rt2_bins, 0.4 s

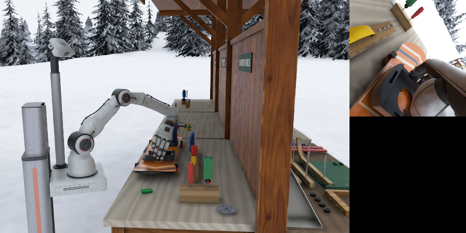R 565 145 85, -29 11 -95, -37 -93 0, 127, tips 22 -5 177, 30 146 178, 6 140 178, -17 140 173, -40 139 150. Base. Camera 46 -1780 677, 30 94 -17, 95 -30 0

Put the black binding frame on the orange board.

0 128 127 120 128 128 128 46 128 128 128 128 128 128 128 128 128 128 128 128 128 128 128 128 128 128
